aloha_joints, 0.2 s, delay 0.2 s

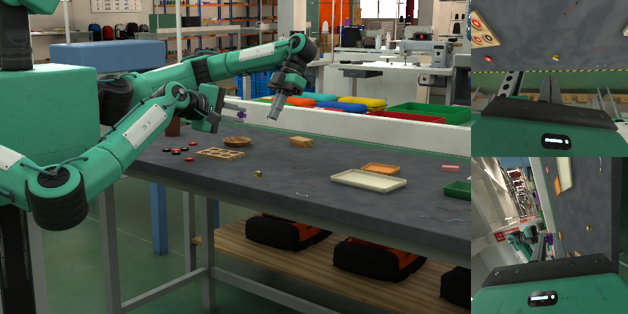R joints 75 -11 -73 98 42 -44 124, 418 383 200, 16 95 -26, -6 -26 -96, 16. L joints 64 102 -52 94 -53 109 78, 356 601 163, -9 -50 -86, 97 -24 4, 1. Torso joints 481. Camera 1403 -721 458, -65 72 -24, 74 67 -1
[1.120, 1.779, -0.900, 1.632, -0.921, 1.900, 1.360, 0.01, 1.306, -0.185, -1.268, 1.717, 0.740, -0.759, 2.170, 0.15, 0.481]

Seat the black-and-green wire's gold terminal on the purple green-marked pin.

[1.251, 1.748, -0.978, 1.675, -0.673, 1.911, 0.831, 0.00, 1.304, -0.184, -1.269, 1.718, 0.739, -0.758, 2.170, 0.00, 0.482]
